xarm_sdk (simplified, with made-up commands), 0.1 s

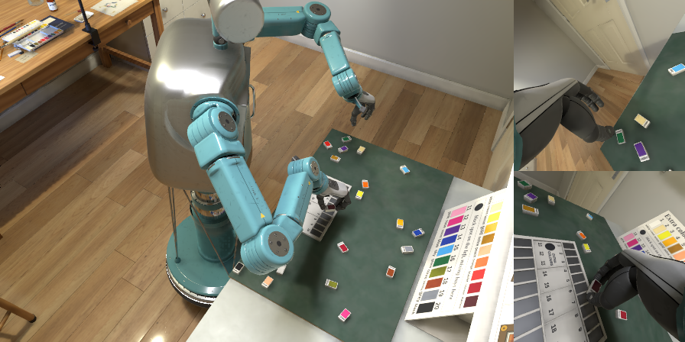R 399 -190 65, 0 1 -100, 99 15 0, 27, tips 15 27 124, 21 69 125, 5 69 125. L 525 139 129, -1 0 -100, -76 -65 1, 43, tips 15 -18 124, 21 -76 125, 4 -76 125. Base. Camera 183 -962 1102, -1 66 -75, 100 2 1
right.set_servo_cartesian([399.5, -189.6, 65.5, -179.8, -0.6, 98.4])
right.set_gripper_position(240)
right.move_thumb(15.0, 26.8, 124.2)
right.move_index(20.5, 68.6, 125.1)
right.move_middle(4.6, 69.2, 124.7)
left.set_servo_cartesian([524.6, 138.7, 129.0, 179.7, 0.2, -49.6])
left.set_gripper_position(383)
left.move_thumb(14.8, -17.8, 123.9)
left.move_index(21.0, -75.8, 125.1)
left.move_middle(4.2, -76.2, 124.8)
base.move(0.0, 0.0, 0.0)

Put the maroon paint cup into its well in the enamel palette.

right.set_servo_cartesian([374.3, -230.7, 56.9, -179.8, -0.1, 74.9])
right.set_gripper_position(105)
right.move_thumb(16.0, 39.4, 121.2)
right.move_index(21.0, 59.7, 123.0)
right.move_middle(4.7, 64.4, 123.8)
left.set_servo_cartesian([537.8, 114.3, 86.5, 179.7, 0.2, -39.9])
left.set_gripper_position(385)
left.move_thumb(15.0, -17.2, 123.6)
left.move_index(21.0, -76.0, 125.1)
left.move_middle(4.2, -76.4, 124.9)
base.move(-0.2, 0.1, 0.0)
